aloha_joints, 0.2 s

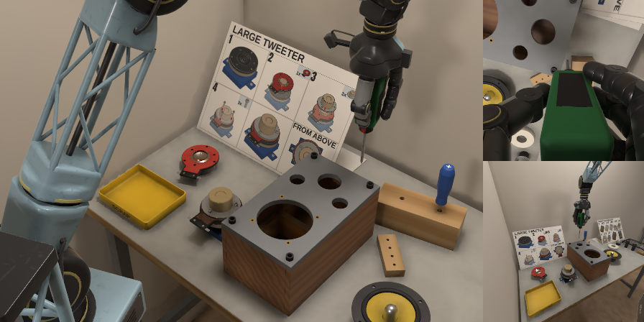R joints 30 27 -9 87 5 67 -30, 628 -412 325, 0 1 -100, 98 -17 0, 36, tips 0 -23 177, 30 30 181, 0 36 179, -30 17 178. Torso joints 476. Camera -487 -548 1125, 72 26 -65, 33 -94 -2
[0.516, 0.467, -0.160, 1.511, 0.083, 1.175, -0.516, 0.24, 0.000, -0.023, 0.177, 0.030, 0.030, 0.181, 0.000, 0.036, 0.179, -0.030, 0.017, 0.178, 0.476]

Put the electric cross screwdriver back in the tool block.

[0.558, 0.556, -0.161, 1.414, 0.096, 1.173, -0.556, 0.14, 0.000, -0.003, 0.170, 0.030, 0.015, 0.177, 0.000, 0.015, 0.173, -0.030, 0.017, 0.178, 0.476]
